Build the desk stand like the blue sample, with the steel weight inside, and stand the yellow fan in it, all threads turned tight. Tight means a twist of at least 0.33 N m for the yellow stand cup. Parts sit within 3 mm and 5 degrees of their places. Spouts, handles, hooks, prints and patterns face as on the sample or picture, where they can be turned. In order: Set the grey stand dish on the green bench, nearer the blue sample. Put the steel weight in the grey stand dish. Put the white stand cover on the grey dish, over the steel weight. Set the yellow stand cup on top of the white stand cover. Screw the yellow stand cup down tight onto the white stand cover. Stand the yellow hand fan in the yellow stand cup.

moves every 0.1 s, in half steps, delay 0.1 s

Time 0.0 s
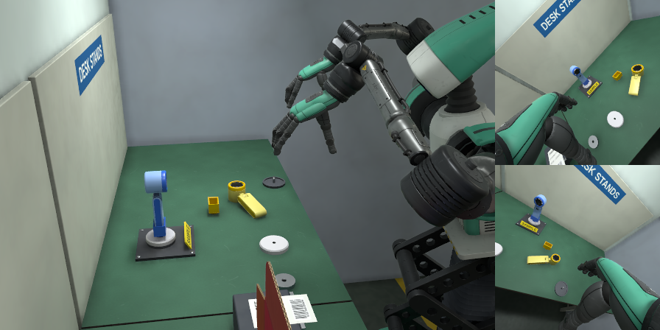C524 R543596575499600499401499510096t515488623i521606624m504606625r487607622l472604602e631559630 L532595487499600500599501490096t515512623i521394624m504394625r487393622l472396602e575580407

hold
R503492500e504492499 L503492500e494504503
R503476500e513470493 L504476499e486506508
R504458499500500503500e517448489 L504458499500500503500e484500512
R504446499e519436488 L504448499e486488517
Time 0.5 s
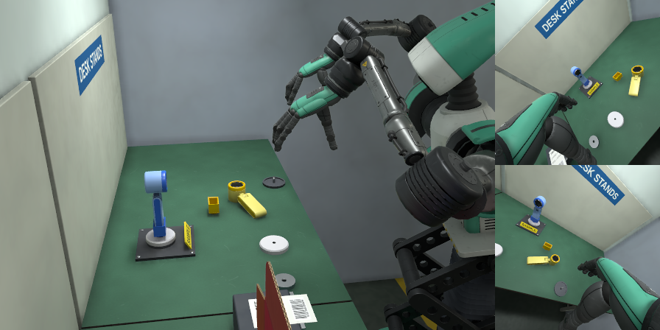C524 R544591575499600499401499510096t515488623i521606624m504606625r487607622l472604602e633553629 L532590487499600500599501490096t515512623i521394624m504394625r487393622l472396602e572580408

R503446500e514434486 L503446500e490482518
R501454501e510438487 L500454500e491482517
R499458501e507442490 L497458500e495480515
R497460500e506442492 L497460500e497480514
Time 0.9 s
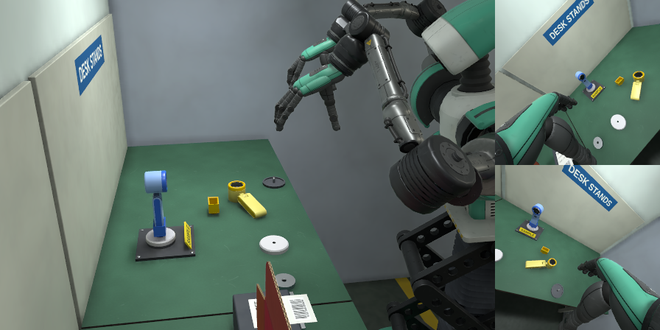C524 R544581575498600499401498510096t515488623i521606624m504606625r487607622l472604602e636540626 L532579486498600499599502490096t515512623i521394624m504394625r487393622l472396602e571576412

R497466500e503442492 L497466500e497484514
R497478500500500497500e502448493 L497478500500500497500e498494513
R497492500 L497494500e494508514
R497502500 Le494512508
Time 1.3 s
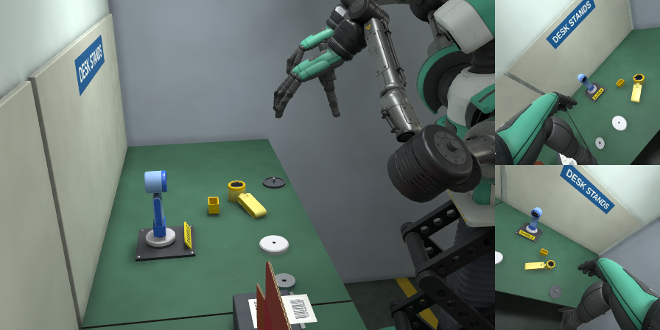C524 R544575575500600499401500510096t515488623i521606624m504606625r487607622l472604602e636530624 L532574486499600500599500490096t515512623i521394624m504394625r487393622l472396602e570575415

hold
hold
hold
B500499501
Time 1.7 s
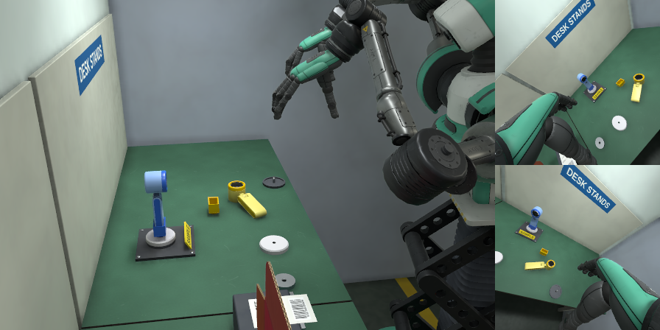C524 R543576575500600499401500510096t515488623i521606624m504606625r487607622l472604602e636530625 L531575487500600499599500490096t515512623i521394624m504394625r487393622l472396602e570576415

B502493508
B507482521
L497500506 B512470536
B517460548
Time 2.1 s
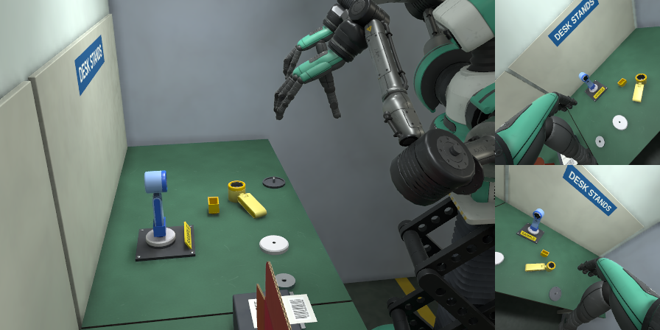C524 R539575574499600500400499504096t515488623i521606624m504606625r487607622l472604602e628530631 L532575486499600500600501495096t515512623i521394624m504394625r487393622l472396602e573576418

B521451558
B524445566
B526442571
B526441572
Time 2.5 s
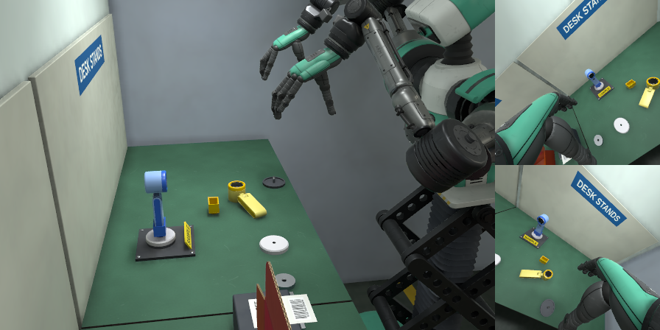C524 R520576578500600499401499486096t515488623i521606624m504606625r487607622l472604602e598530648 L530575489500600499599501514096t515512623i521394624m504394625r487393622l472396602e584576429

B526442571
B524445567
B521451559
B517459549
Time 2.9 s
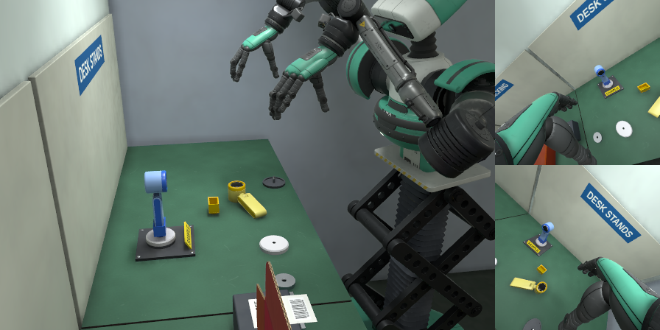C524 R501576576500600499406500467096t515488623i521606624m504606625r487607622l472604602e564530660 L527575492500600499594500533096t515512623i521394624m504394625r487393622l472396602e593576443

B513470537
B508481523
hold
hold
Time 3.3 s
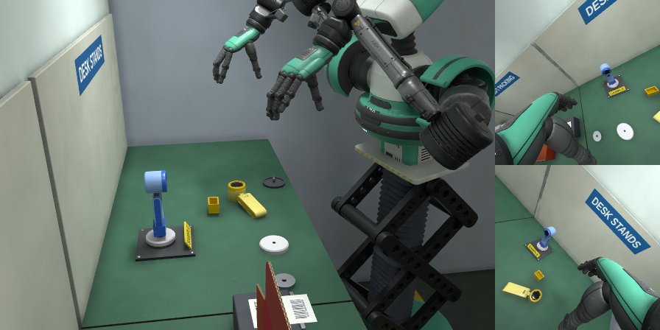C524 R493576574500600499409500460096t515488623i521606624m504606625r487607622l472604602e550530663 L526575492500600499592500540096t515512623i521394624m504394625r487393622l472396602e595576448

hold
hold
hold
hold
